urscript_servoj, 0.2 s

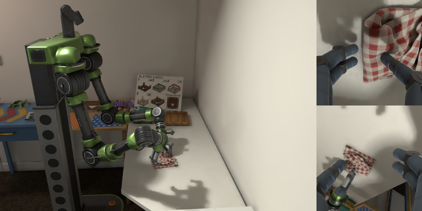R joints 32 9 118 58 -97 140, 509 -315 173, 17 34 -93, -78 -54 -34, 75, tips 0 -46 146, 12 45 147, -12 45 147. L joints -20 11 94 44 -81 118, 517 -43 32, 2 -17 -98, 10 -98 18, 36, tips 0 27 146, 12 -26 147, -12 -26 147. Torso joints 583. Base. Camera 427 -1431 914, 5 92 -38, 100 -5 0
servoj([0.5530, 0.1584, 2.0600, 1.0130, -1.6941, 2.4460]) # right
rq_move(104) # right
set_thumb([0.000, -0.046, 0.146]) # right
set_index([0.012, 0.045, 0.147]) # right
set_middle([-0.012, 0.045, 0.147]) # right
servoj([-0.3501, 0.1998, 1.6440, 0.7731, -1.4198, 2.0680]) # left
rq_move(183) # left
set_thumb([0.000, 0.027, 0.146]) # left
set_index([0.012, -0.026, 0.147]) # left
set_middle([-0.012, -0.026, 0.147]) # left
set_torso([0.583])
set_base([0.000, 0.000, 0.0000])

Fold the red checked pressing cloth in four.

set_thumb([0.000, -0.047, 0.146]) # right
set_middle([-0.012, 0.046, 0.147]) # right
servoj([-0.3534, 0.1967, 1.6253, 0.7744, -1.4009, 2.0549]) # left
set_base([0.000, 0.000, 0.0004])
